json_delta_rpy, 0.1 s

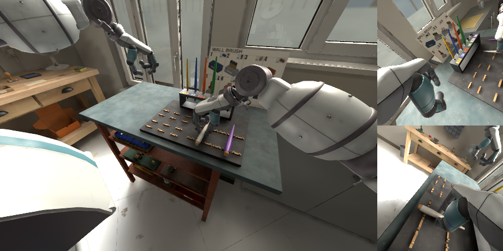R 550 294 40, -5 1 -100, -31 95 2, 1, tips 21 43 153, 24 75 155, 8 54 84. L 522 652 188, -1 -1 -100, -98 17 1, 9, tips 24 -37 133, 27 -78 135, 9 -54 93. Camera 240 61 389, 53 55 -64, 72 -69 0

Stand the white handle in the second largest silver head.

{"right": {"position": {"x": 1.9, "y": 0.2, "z": 11.4}, "rotation": {"roll": 0.7, "pitch": -1.4, "yaw": 0.0}, "middle": {"middle_x": 0.0, "middle_y": -0.1, "middle_z": -1.1}}}
